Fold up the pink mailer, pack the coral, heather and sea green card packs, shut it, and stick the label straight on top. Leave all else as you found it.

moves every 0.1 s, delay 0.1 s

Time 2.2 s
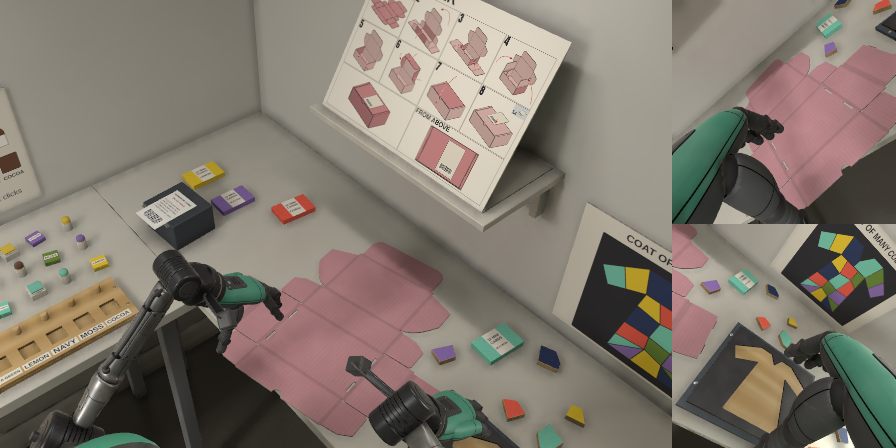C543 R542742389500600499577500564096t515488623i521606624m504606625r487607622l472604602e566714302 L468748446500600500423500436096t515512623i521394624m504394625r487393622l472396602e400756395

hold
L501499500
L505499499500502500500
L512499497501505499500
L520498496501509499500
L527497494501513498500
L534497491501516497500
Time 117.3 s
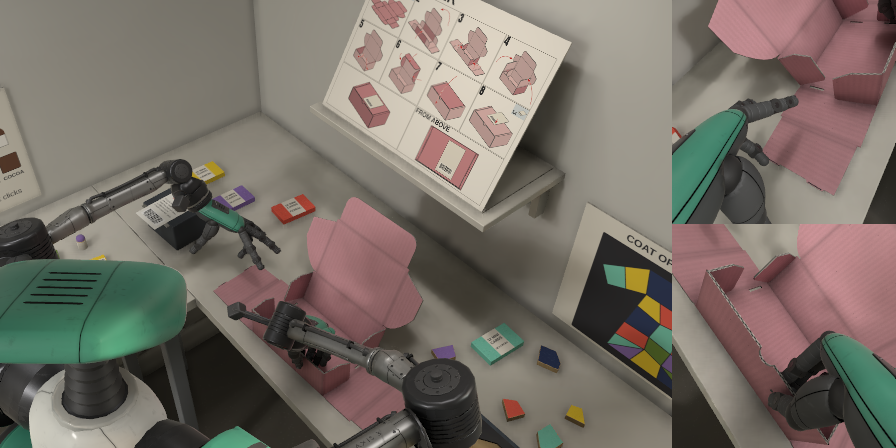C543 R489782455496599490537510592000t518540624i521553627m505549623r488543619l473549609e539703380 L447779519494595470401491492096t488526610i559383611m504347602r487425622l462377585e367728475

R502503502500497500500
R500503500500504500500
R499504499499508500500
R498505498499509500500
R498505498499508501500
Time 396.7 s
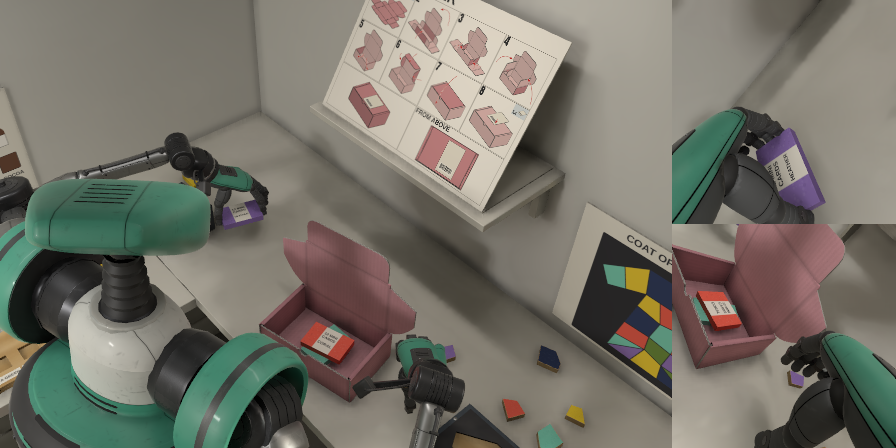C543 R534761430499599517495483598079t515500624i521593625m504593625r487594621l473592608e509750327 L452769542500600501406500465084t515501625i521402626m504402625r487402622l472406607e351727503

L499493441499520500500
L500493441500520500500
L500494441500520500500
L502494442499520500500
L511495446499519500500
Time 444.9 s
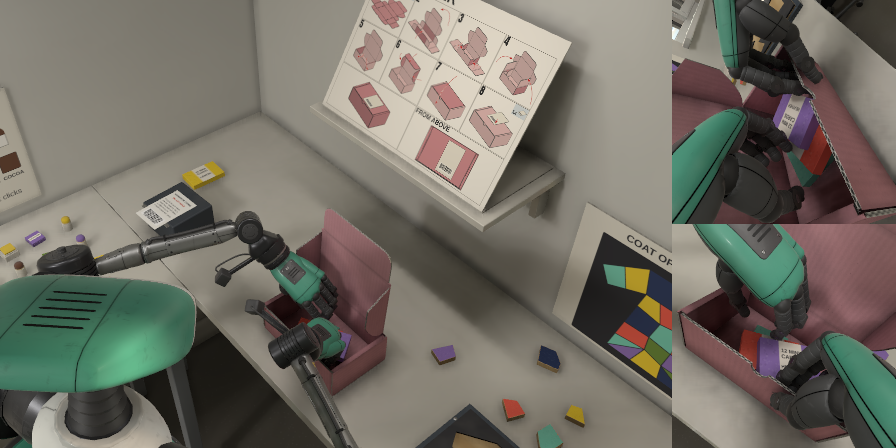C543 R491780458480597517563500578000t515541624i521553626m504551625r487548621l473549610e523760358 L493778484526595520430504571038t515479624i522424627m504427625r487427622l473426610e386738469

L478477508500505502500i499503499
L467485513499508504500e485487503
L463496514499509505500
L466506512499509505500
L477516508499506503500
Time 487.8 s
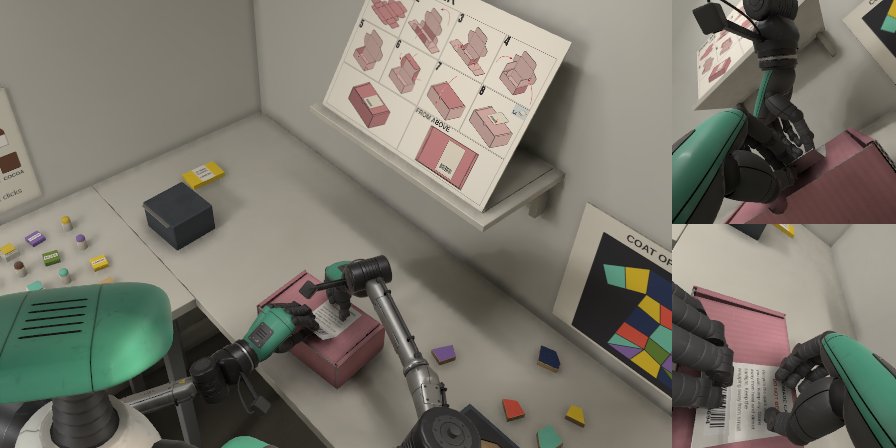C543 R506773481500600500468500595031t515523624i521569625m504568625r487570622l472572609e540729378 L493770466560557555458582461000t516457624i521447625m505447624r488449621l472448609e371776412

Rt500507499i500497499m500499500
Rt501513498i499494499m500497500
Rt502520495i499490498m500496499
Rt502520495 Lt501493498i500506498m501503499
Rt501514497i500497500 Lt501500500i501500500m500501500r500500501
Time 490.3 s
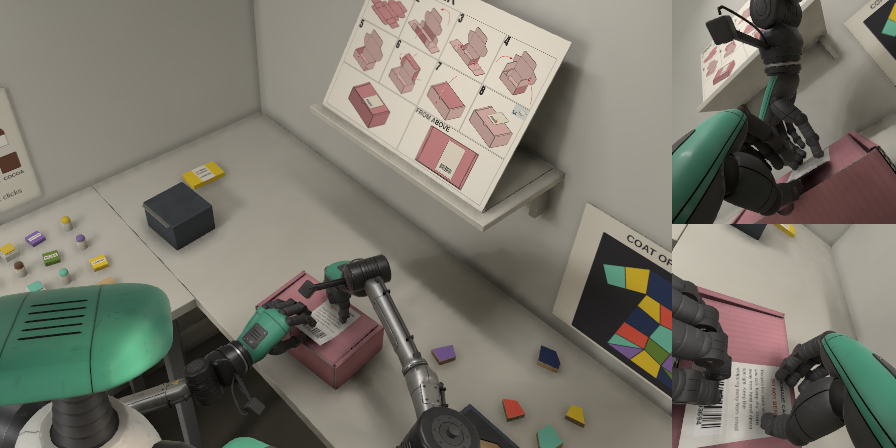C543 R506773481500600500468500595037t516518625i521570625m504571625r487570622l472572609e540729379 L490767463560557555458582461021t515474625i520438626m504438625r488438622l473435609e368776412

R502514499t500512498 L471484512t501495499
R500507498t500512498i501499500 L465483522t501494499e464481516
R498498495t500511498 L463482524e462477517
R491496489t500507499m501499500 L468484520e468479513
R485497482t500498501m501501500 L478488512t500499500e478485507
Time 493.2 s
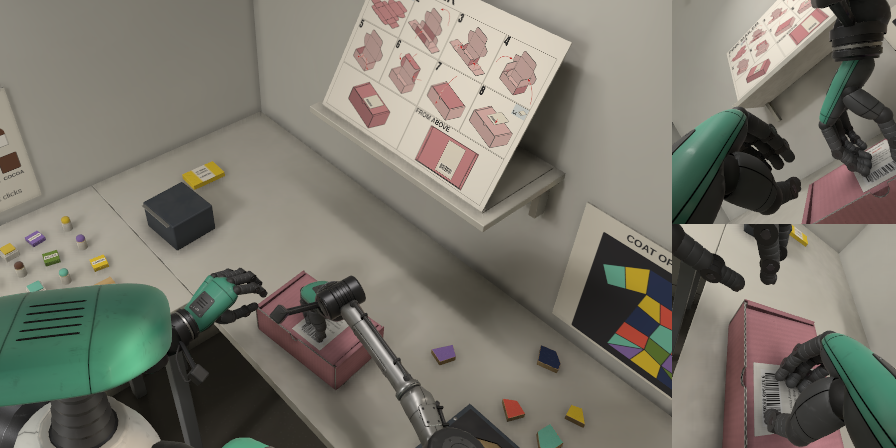C543 R494773468500600501468499595031t515523624i521569625m504569625r487570622l472572609e543731371 L468756471560558555458582461016t515469624i520438626m504438625r488438622l473435609e346765419

Ri500501501
Rt502505500
Rm500501501
R500511498t502503499i500502500m500503501r500502500l500502500e501499498 L499499503t500503500i501497500m500496500r500496500l500496500
R501495494t502496500i500509500m500510501r500507500l500508500 L490490508t500509500i501491500m500491500r500491500l500491500
R503477488t502488500i500516500m500517501r500513500l500513500 L481481514t500514500i500486500m500486500r500489500l500488500
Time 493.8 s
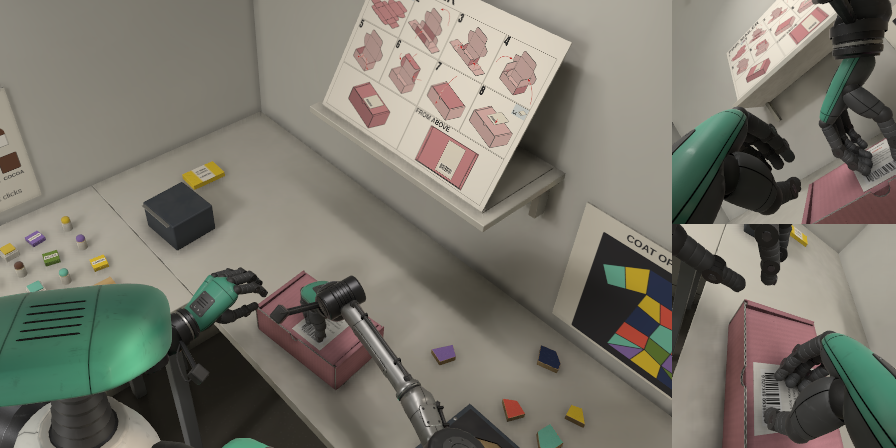C543 R494773468500600501468499595030t515525625i521570626m504570625r487570622l472572609e543730371 L468756471560558555458582461017t515470624i521437626m504437625r488437622l473434609e346765419

R508465479t500481500i500519499m500522499r500515500l500516500 L476475516t500517500i500483500m500483500r500487500l500485500
R513464468t499484500i500512499m500512499r500513500 L477475514t500514500i500487500m500486500r500486500l500486500
R518472457m500504499l501505499 L480479511
R522476452t499496500m500498500l501502500 L485484509
R523479450i500499500 L492492506
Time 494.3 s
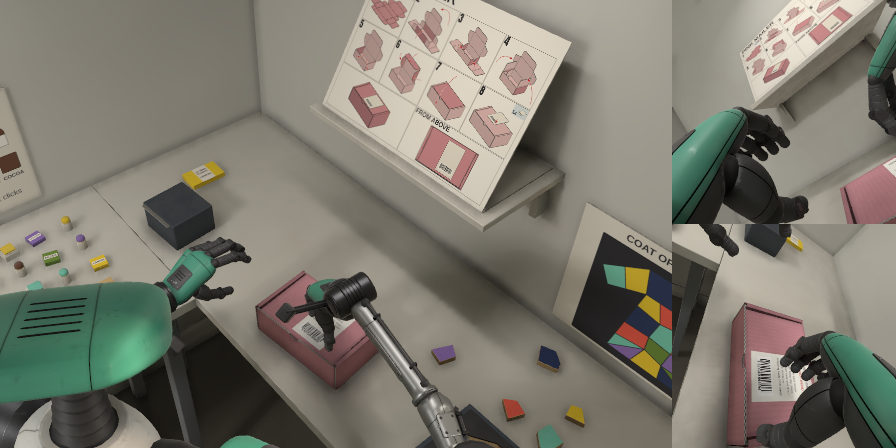C543 R499760456500600500468500595070t516506625i521590625m504591625r487589622l472590609e549724360 L458745479560558555458582461058t515490624i521417626m504416625r488417622l473413610e336754424

R522479451 L497497503
R519482457
R515486466
R509492480
R504496492
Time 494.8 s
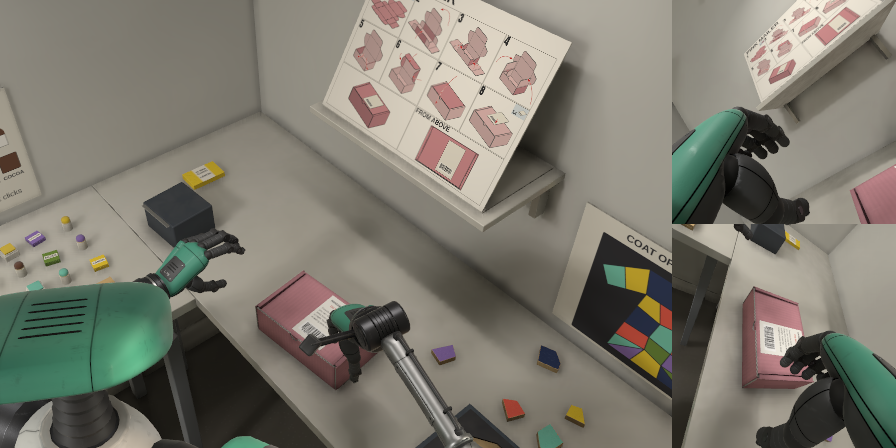C543 R509750433500600500468500595070t515504625i521589625m504589625r487590622l473590609e553716336 L456743480560558555458582461060t515491624i521416626m504415625r488416622l473413610e334751424

hold
hold
hold
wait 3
L499500499
hold
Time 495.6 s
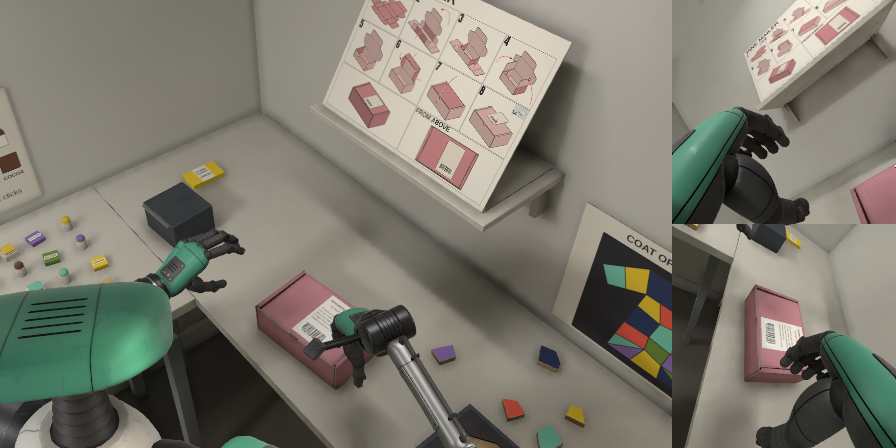C543 R510749431500600499468501595070t515504625i521589625m504589625r487590622l473590609e553715333 L456743480560558555458581461060t515491624i521416626m504415625r488416622l473413610e334751424

hold
hold
hold
hold
hold
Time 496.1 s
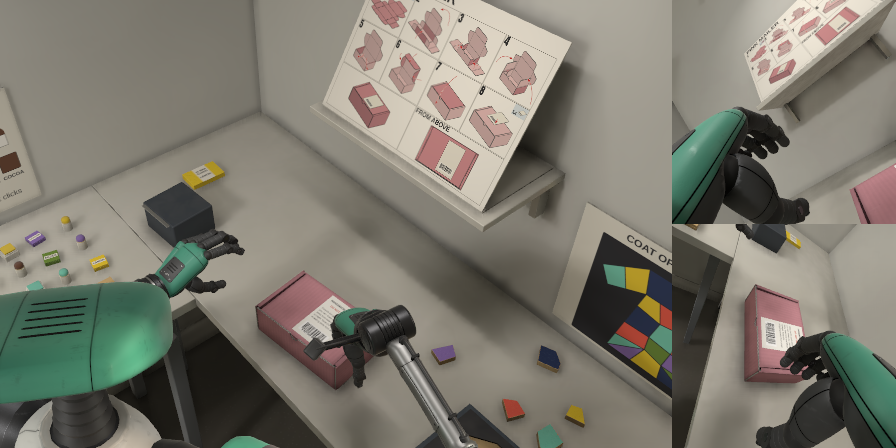C543 R510749431500600499468501595070t515504625i521589625m504589625r487590622l473590609e553715333 L455743480560558555458581461060t515491624i521416626m504415625r488416622l473413610e334751424

hold
hold
hold
hold
hold
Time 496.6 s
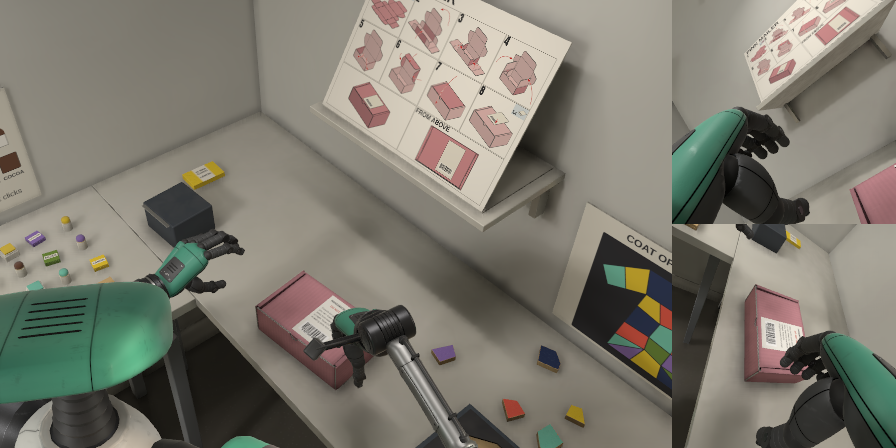C543 R510749431500600499468501595070t515504625i521589625m504589625r487590622l473590609e553715333 L455743480560558555458581461060t515491624i521416626m504415625r488416622l473413610e334751424

done
